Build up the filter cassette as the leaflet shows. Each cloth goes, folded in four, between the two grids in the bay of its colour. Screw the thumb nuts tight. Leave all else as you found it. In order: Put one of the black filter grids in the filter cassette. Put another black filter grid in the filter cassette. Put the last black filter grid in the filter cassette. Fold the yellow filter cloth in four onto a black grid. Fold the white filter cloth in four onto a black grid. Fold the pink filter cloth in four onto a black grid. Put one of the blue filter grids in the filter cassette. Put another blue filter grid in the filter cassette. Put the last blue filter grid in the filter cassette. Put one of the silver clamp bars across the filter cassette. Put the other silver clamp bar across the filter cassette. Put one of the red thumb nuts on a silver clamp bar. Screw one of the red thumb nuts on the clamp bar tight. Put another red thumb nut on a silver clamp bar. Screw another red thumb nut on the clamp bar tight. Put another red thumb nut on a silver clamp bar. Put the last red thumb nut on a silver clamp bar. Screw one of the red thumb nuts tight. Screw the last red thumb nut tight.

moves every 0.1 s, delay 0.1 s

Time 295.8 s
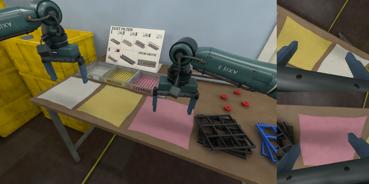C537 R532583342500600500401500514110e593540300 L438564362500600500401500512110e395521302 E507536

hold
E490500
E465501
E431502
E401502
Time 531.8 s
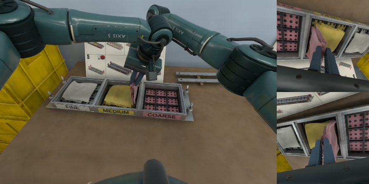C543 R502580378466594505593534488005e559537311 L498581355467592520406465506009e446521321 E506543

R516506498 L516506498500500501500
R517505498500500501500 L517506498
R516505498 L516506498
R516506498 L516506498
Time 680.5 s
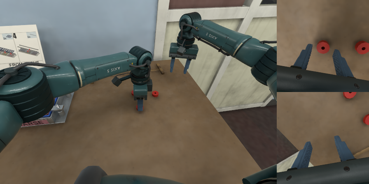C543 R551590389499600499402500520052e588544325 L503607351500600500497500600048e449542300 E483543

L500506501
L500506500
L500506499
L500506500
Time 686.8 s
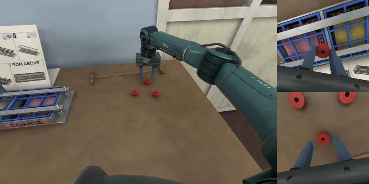C543 R514604395500600500400500495046e555548333 L372583348500600500407500536030e387531275 E483543

R501506500500499500500
R501506500
R500506500500499500500
R500506500
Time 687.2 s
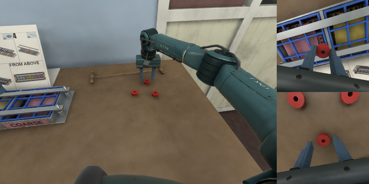C543 R515606395500600500400500494046e555549332 L372583348500600500407500536030e387531275 E483543

R500506500
R500506500
R500506500
R500505500
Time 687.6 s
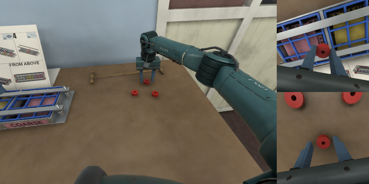C543 R515609395500600500400500493046e554550332 L372583348500600500407500536030e387531275 E483543

R500504500
R500504500
hold
hold
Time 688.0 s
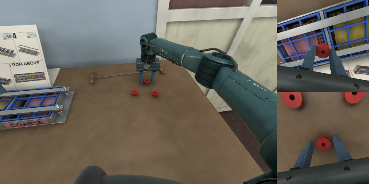C543 R515610395500600500400500493046e554551332 L372583348500600500407500536030e387531275 E483543

hold
R500499500500500500472
hold
R500500500
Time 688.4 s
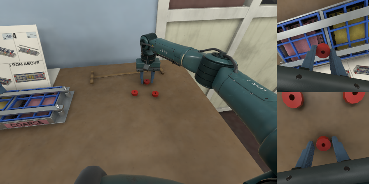C543 R515610395500600500400500493032e554551332 L372583348500600500407500536030e387531275 E483543

hold
hold
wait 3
R500495500
R500488500
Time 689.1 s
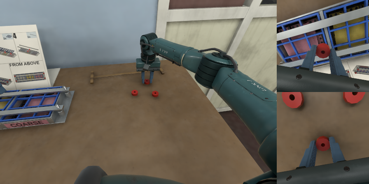C543 R515610395500600500400500493030e554551332 L372583348500600500407500536030e387531275 E483543

R500476500
R501468499500499500500
R504463498500497500500
R508462495500496500500
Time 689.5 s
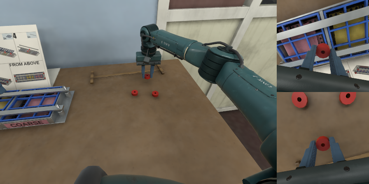C543 R515598395500600500400500492030e557545333 L372583348500600500407500536030e387531275 E483543

R511463492500496500500
R514467490500496500500
R512476492499497500500
R508485494499498500500
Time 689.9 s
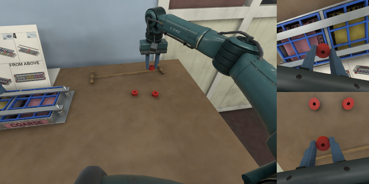C543 R520584391500600500401500486030e565540332 L372583348500600500407500536030e387531275 E483543

R504492497
hold
hold
hold
hold
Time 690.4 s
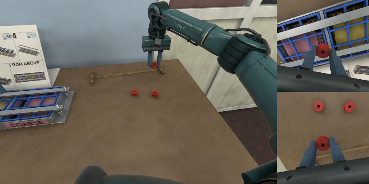C543 R521582391500600500401500485030e567539332 L372583348500600500407500536030e388531275 E483543

B500502500
B501505499
B501509498
B501511498
B501514498
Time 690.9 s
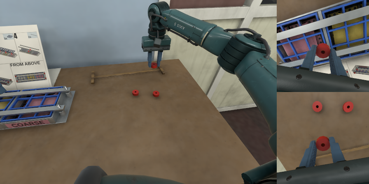C543 R521582391500600500401500485030e566539332 L372583348500600500407500536030e387531275 E483543

B502516498
B502519497
B502522497
R500500500 B502524496
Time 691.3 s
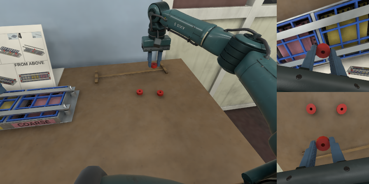C543 R521582391500600500401500485030e565539332 L372583348500600500407500536030e386531274 E483543

B503526496
B503528495
B503530495
B503532495
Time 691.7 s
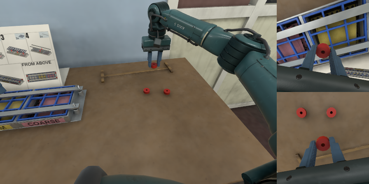C543 R521582391500600500401500485030e565539332 L372583348500600500407500536030e386531275 E483543

B503534495
B504536494
B504537494
B504538494
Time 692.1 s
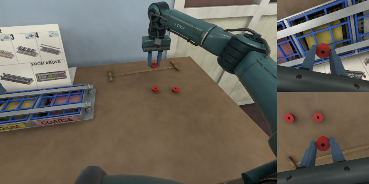C543 R521582391500600500401500485030e565539332 L372583348500600500407500536030e386531275 E483543

B504539494
B504540494
B504541494
B504541493
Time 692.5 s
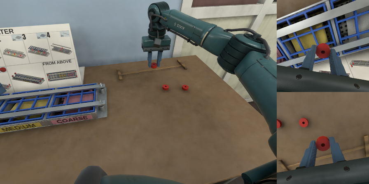C543 R521582391500600500401500485030e565539332 L372583348500600500407500536030e385531275 E483543

B504541493
B505541493
B505541494
B504541494
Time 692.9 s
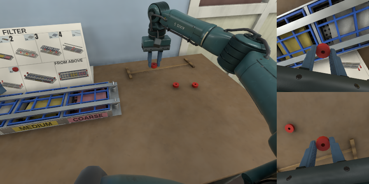C543 R521582391500600500401500485030e565539332 L372583348500600500407500536030e385531275 E483543

B504541494
B504540493
B504538493
B504537494
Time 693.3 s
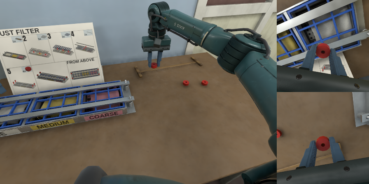C543 R521582391500600500401500485030e565539332 L372583348500600500407500536030e386531275 E483543

B504536495
B503535495
B503533495
B503531495
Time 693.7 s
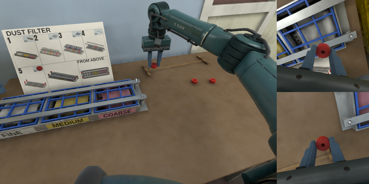C543 R521582391500600500401500485030e565539332 L372583348500600500407500536030e386531275 E483543

B503529495
B503527495
B503525496
B502523497
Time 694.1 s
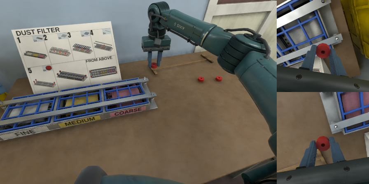C543 R521582391500600500401500485030e565539332 L372583348500600500407500536030e386531275 E483543

B502521497
B502518497
B502515497
B501512498
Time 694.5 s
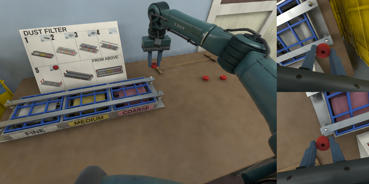C543 R521582391500600500401500485030e566539332 L372583348500600500407500536030e387531275 E483543

B501509499
B500507499
hold
hold
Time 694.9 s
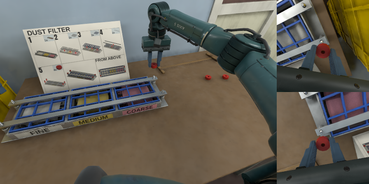C543 R521582391500600500401500485030e567539332 L372583348500600500407500536030e387531275 E483543

hold
hold
hold
R501503500 L501503501
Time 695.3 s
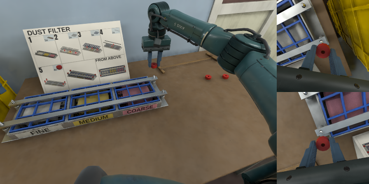C543 R521582391500600500401500485030e567539332 L372583348500600500407500536030e388531275 E483543

R502506499 L502506503
R504511499 L504511504
R504515499 L504515504
R503517499 L502517502
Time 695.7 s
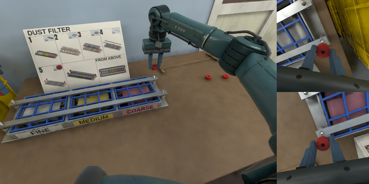C543 R523586390500600500401500485030e568541332 L373588350500600500407500536030e388533276 E483543

R501517499 L500516501
R500513500 L500513500
R500509500 L500510500
hold
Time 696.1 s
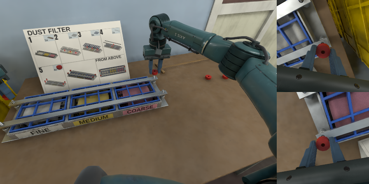C543 R523592390500600500401500485030e569544332 L374593350500600500407500536030e389535276 E483543

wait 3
R500500500
R500501500
R500502500
R500503500
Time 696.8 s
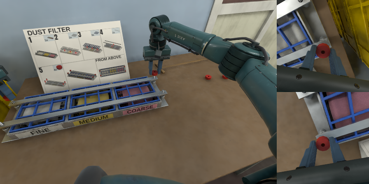C543 R523593390500600500401500485030e569544332 L373593350500600500407500536030e388536276 E483543

R500503500
R499503500
R499503500
R500503500
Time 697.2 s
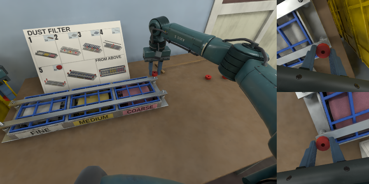C543 R523594390500600500401500485030e569545332 L373593350500600500407500536030e388536276 E483543

R500503500
R500503500
R500503500
R500503500
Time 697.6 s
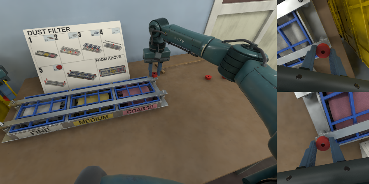C543 R523595390500600500401500485030e569545331 L373593350500600500407500536030e388536276 E483543

R500503500
R500503500
R500504500
R500500500
hold
